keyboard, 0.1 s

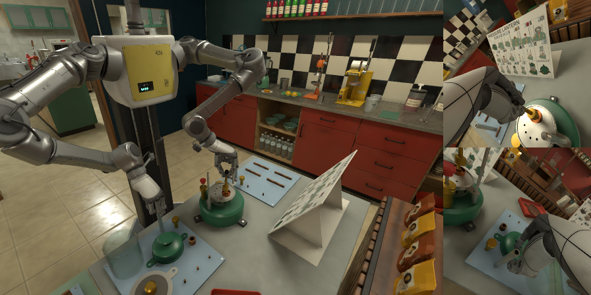R -239 579 568, 1 100 0, 74 -1 -67, 15, tips 15 28 134, 17 73 135, 7 47 80, -11 43 71. L 15 486 668, 0 100 0, -99 0 -11, 1, tips 17 -43 133, 25 -58 135, 7 -61 135, -11 -46 60. Base. Camera 700, 0 48 88, 100 0 0

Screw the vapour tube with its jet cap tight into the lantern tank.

R> x1 L> d1 f2 w1 x1
